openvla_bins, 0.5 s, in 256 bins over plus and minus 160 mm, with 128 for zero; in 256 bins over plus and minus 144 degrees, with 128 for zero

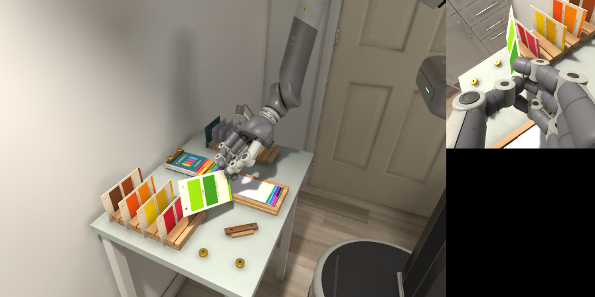R 16 56 790, -61 77 -20, -49 -16 86, 0, tips 0 -6 174, 30 -2 173, 0 13 179, -30 -1 173. Base. Camera 599, -1 -85 -53

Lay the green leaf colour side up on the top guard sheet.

170 130 147 109 147 128 0 128 128 128 128 128 128 128 128 128 128 128 128 128 128 128
